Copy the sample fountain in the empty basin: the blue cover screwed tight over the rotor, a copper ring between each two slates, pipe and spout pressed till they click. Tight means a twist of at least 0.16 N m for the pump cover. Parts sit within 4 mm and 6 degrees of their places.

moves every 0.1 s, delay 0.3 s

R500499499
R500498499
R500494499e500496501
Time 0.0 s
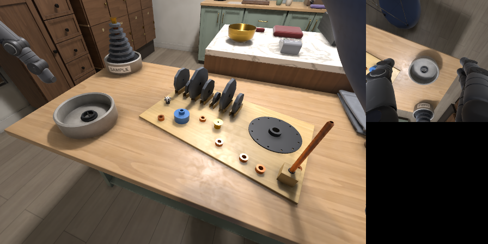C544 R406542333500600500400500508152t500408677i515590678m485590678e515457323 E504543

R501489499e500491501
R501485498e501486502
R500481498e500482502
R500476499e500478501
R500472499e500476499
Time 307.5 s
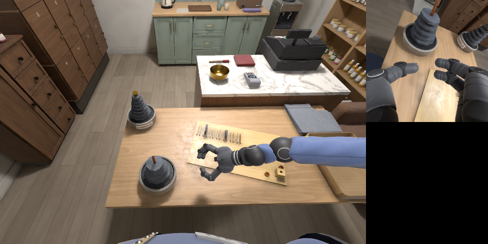C551 R524689342431569520493466594034t500470659i515526660m485527660e678584293 E500550

R560518502501491482500i500501500
R561519502500491482500t500501500e507484491
R561519501500491482500e504485495
R561518502499491482500e503488497
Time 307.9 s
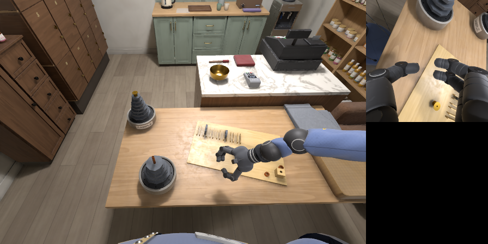C551 R550697343447584515474467591030t500473659i515525660m485525660e682576286 E500550

R560518502499491482500e502491499
R561519502498490482500
R560519502498490482500
R561519501497490483500
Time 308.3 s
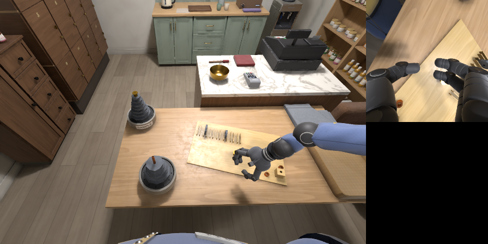C551 R577706343467594509456476586030t500473659i515525660m485526660e684571283 E500550

R557518501497491484500e497499507
R552517501497492485500e496499510
R539518501498493488500
R527520500498495491500
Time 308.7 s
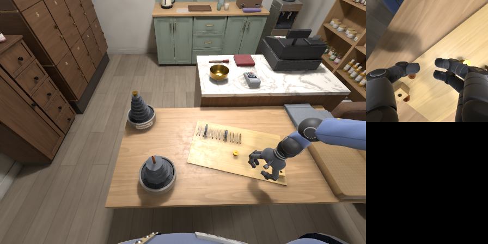C551 R602714344488599503440490580030t500473659i515525660m485526660e684570283 E500550

R513518500
R504514499500499497500
R500507499
R499502499
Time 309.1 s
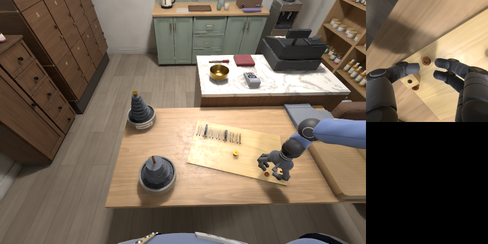C551 R615722344499600500434500575030t500473659i515525660m485526660e682572287 E500550

hold
hold
hold
R499500499
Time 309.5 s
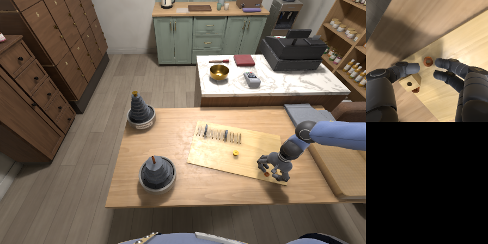C551 R615724344500600500434500575030t500473659i515525660m485526660e682573288 E500550

R498502498
R497504498
R497504498
R498504498500501500500
R499503498
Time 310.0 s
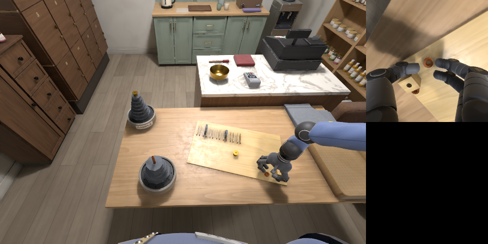C551 R615726344500600500434500575030t500473659i515525660m485526660e681574289 E500550

R499503499500500500500
R498504499
R498504499
R499504499
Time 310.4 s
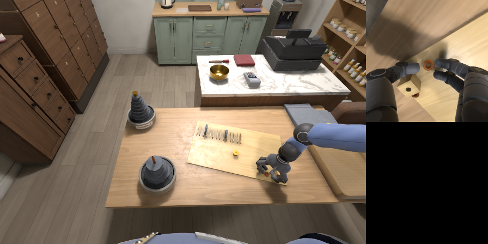C551 R614728343500600500434500575030t500473659i515525660m485526660e681575289 E500550

R499504500
R499504499
R499504499
R499498499
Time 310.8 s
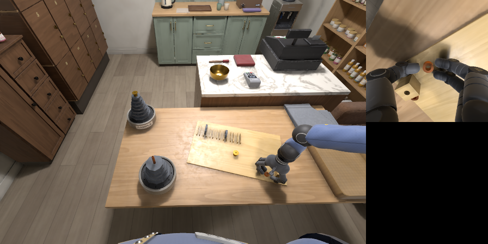C551 R614730344500600500434500575030t500473659i515525660m485526660e680576290 E500550

hold
hold
hold
hold
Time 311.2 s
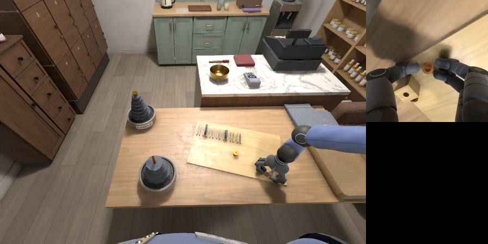C551 R614731344500600500434500575030t500473658i515526660m485526660e680576290 E500550

hold
Rt500504500i500496500m500496500
R500499499t500505500i500495500m500495500
hold
Rt500503500i500495500m500495500
R499498499t500502500i500495500m500495500
Rt500503500i500495500m500495500
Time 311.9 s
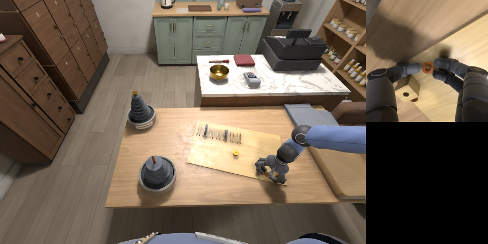C551 R614731344500600500434500575023t500477658i515522660m485522660e680576290 E500550

Rt500503500i500495500m500495500
Rt500501500i500495500m500495500
Ri500500499m500499500
Rt500502499i500499499m500499499
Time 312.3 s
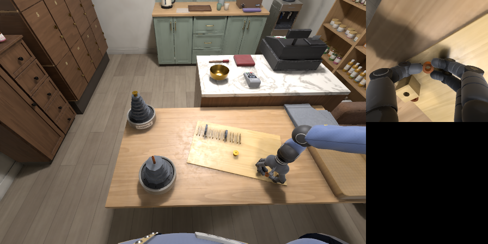C551 R614730344500600500434500575015t500479659i515517660m485517660e680576290 E500550

Rt500504497i500498498m500498498
R499499499m500497498
Rt500505498i500496499m500495498
hold
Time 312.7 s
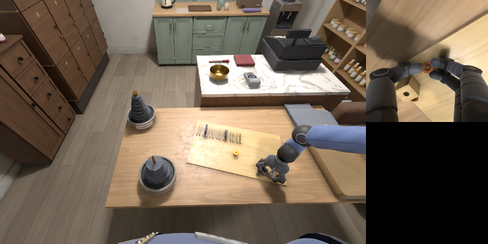C551 R614730344500600500434500575014t500480658i515516660m485516660e681576290 E500550

hold
R499491499
R496483499500498500500
R484476499500493500500
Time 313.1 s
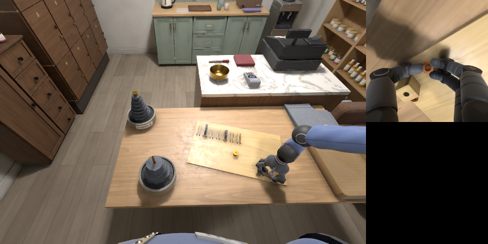C551 R614730344500600500434500575013t500481658i515515660m485516660e681576290 E500550

R470474499500486500500
R455474500500478500500e490497523
R445475499499473500500e484497535
R442475498499472499500e480499540
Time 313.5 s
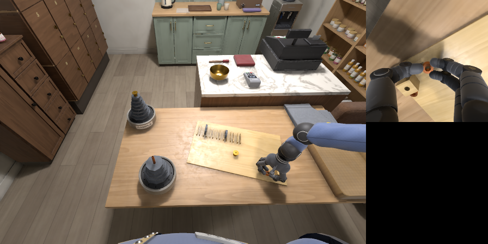C551 R610724343500600500429500571013t500481658i515515660m485516660e680574291 E500550

R441475499500471499500e477501541
R441475499500471500500e473499543
R442475498499471500500e470497545
R441474498499471500500e466495547
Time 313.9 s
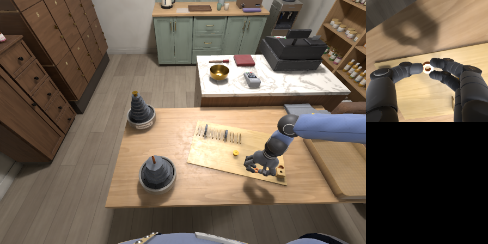C551 R588713343500600500408500538012t500481658i515515660m485516660e672573307 E500550

R441474498500471500500
R440474499500471500500
R440475498499471500500e456494546
R442476498499471500500e453491544
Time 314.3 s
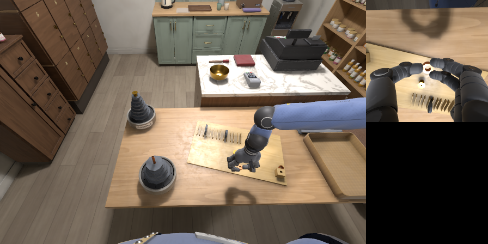C551 R564703343500600500400500497012t500481658i515515660m485516660e658572327 E500550

R442475498500471500500e450488542
R442475498500472500500
R441474498500472500500
R441475498500471500500
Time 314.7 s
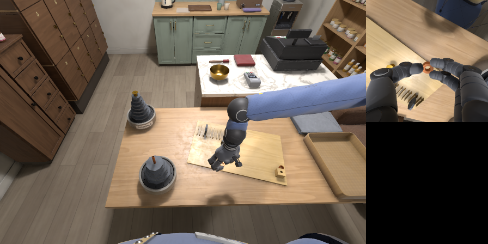C551 R537692343500600500413500450012t500481658i515515660m485516660e637568347 E500550

R441474498500471500500e443485530
R442475498500471500500e442483526
R442475498500471500500e443481523
R441475498500471500500t500503499i500496497m500495497
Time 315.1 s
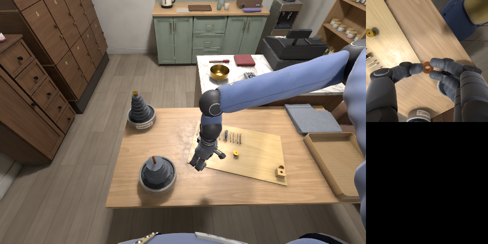C551 R516683343500600500437500422012t500481658i515515660m485516660e612563363 E500550

R442475497500472500500
R442473499500472500500
R443476498500472500500e444479509
R445479498500473501500e443458505
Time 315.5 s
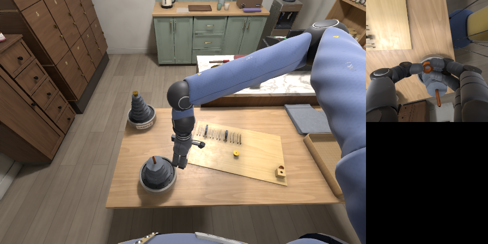C551 R492672343500600500475500403013t500481658i515515660m485516660e586555372 E500550

R451486498500476501500e443445500
R464500499500482500500e457466499
R477514499500489501500e477498500
R490518500500495501500
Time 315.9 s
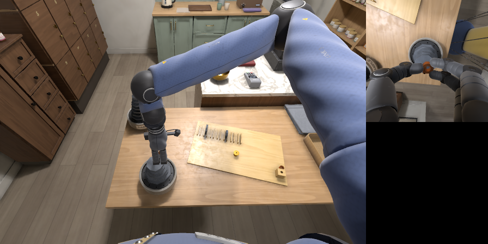C551 R469663342500600500515500401013t500480658i515515660m485516660e561538375 E500550

R498514500
R500507500500500501500
hold
hold
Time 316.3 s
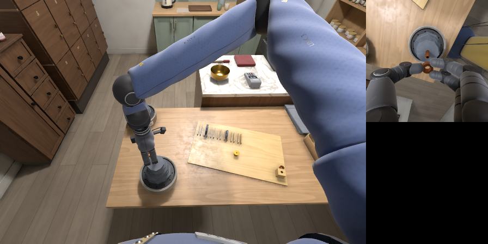C551 R461669343501600500530500405013t500480658i515515660m485516660e553539375 E500550

hold
hold
R501500499
R503501500
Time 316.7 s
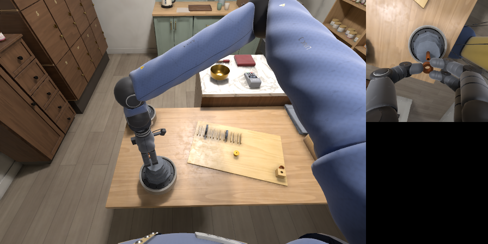C551 R461670343500600500530500405013t500480658i515515660m485516660e553540375 E500550

R504501500
R504501500
R504502500
R504502500
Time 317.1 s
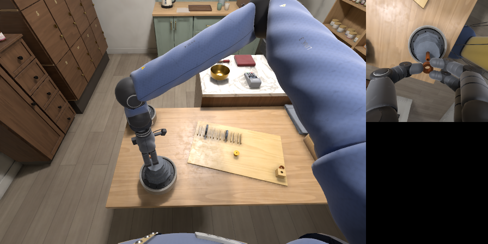C551 R462670343500600500530500405013t500480658i515515660m485516660e555540375 E500550

R502502500
R501503500
R500504499
R499504499
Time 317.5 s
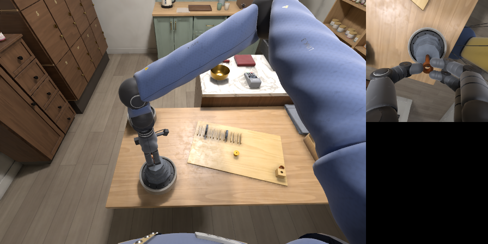C551 R464671343500600500530500405013t500480658i515515660m485516660e557541375 E500550

R499504499
R499504499
R499504499
R499504499
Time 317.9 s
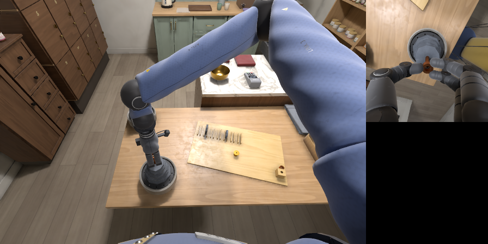C551 R464673344500600500530500405013t500480658i515515660m485516660e557542375 E500550

R499503498
hold
hold
hold
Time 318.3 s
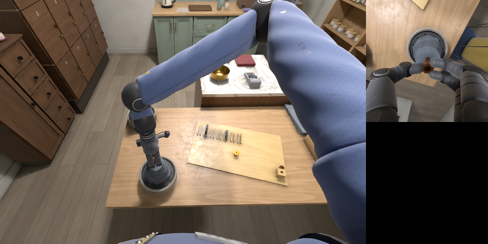C551 R465676344500600500530500405013t500480658i515515660m485516660e556544375 E500550

R499506499
R499514499
R499521499
R499523499
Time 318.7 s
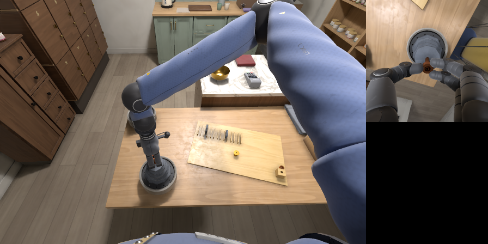C551 R465677344500600500530500405013t500480658i515515660m485516660e556545376 E500550

R499519499
R499512499e498508500
R499505499
R499501499
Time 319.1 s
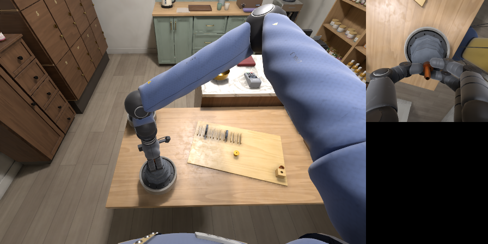C551 R464686343500600499530500405013t500480658i515515660m485516660e555552376 E500550

hold
hold
Rt500501500i500498499m500497498
R499498499t500500499i500499500m500499500
R499497499t500499500i500502500m500502500
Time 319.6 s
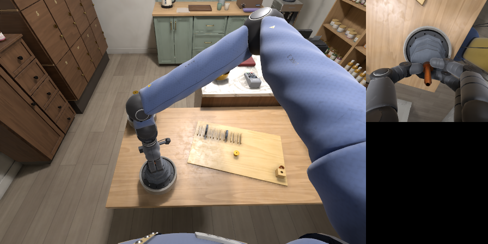C551 R464687344500600500530500405013t500480658i515515660m485516660e555553376 E500550

R499495499t500497500i500503500m500503500
R499490498t500496500i500505500m500505500
R499482498t500492500i500510500m500510500
R499470499t500486502i500517500m500516500
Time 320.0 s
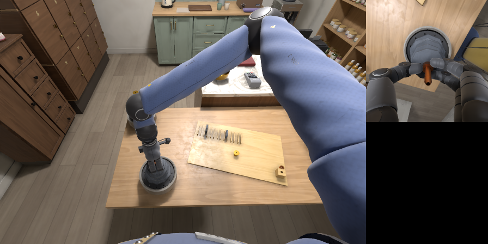C551 R464687344500600500530500405016t500479658i515517660m485517660e555552376 E500550

R499458500t500485509i500522513m500522513
R501448501t500475518i500524518m500524517e511461497
R506447506501501499500t500474515i500520513m500520513e516460496
R520469519502503500500t500481509i500513506m500514506e532476496
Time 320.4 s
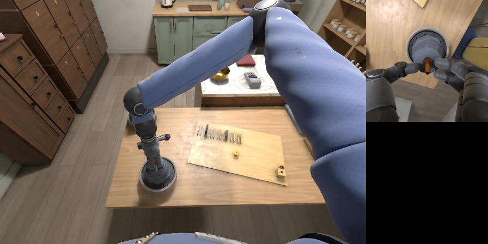C551 R465675343499600500530500405045t500465661i515533663m485533663e557544375 E500550

R534497531502505500500i500510502m500510502e543494496
R542517538502506500500t500498500
R542523540503506501500
R542525539504506501500
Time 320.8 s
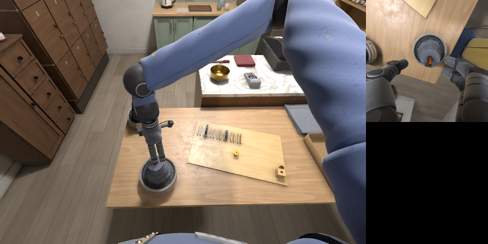C551 R473663351499600502526503404092t500440678i515554677m485555677e569533374 E500550

R541525537504506501500
R540525536504506501500e543516491
R540525537504506501500e541514490
R540525537504506501500
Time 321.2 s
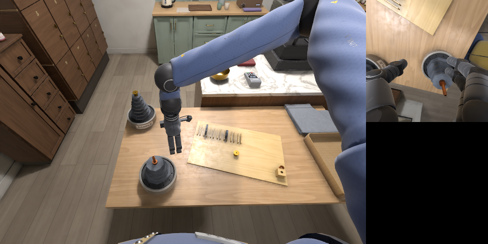C551 R492674370498600507516507402095t500440677i515558678m485558678e587539371 E500550

R542525538504506501500
R541524537504506501500
R541524537504506501500
R541525538504506501500
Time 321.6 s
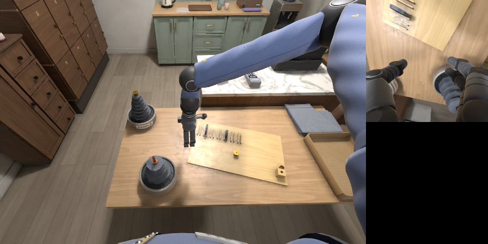C551 R508684384498599511509511401095t500440677i515558678m485558678e604545366 E500550

R539524537504506502500e528514488
R537522534504505502500
R533520531504505501500
R526519523504504501500
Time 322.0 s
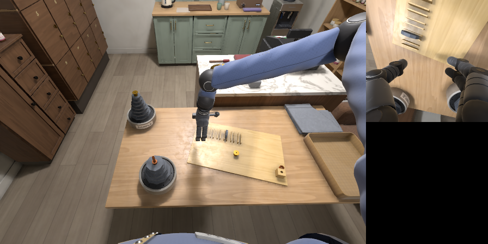C551 R525695400497599515500515401095t500440677i515558678m485558678e616552361 E500550

R517518516503503501500
R508515509
R502512503
R498506500
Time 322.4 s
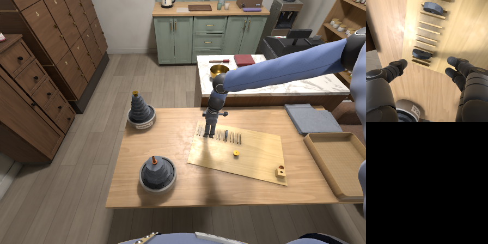C551 R537704411496598519494519402095t500440677i515558678m485558678e622558357 E500550

hold
hold
hold
R500505500
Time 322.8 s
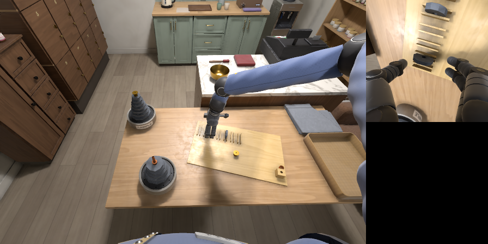C551 R538708412496598520493520402095t500440677i515558678m485558678e622561357 E500550

R500512501
R501520502e494515502
R501524502e494515502
R499521501
R498515498
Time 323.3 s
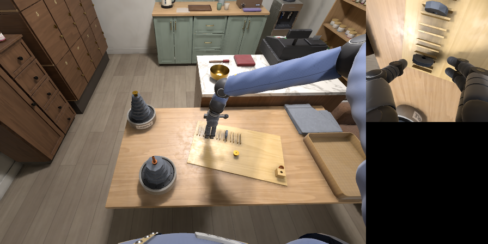C551 R538712412496598520493520402095t500440677i515558678m485558678e621564358 E500550

R498508494
R498502493
R498499494
hold
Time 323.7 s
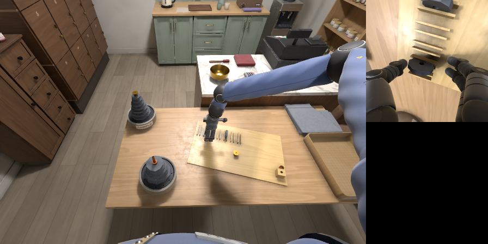C551 R538721412496598520493520402096t500440677i515558678m485558678e619568358 E500550

hold
hold
Rm500488500
R499498499m500494502
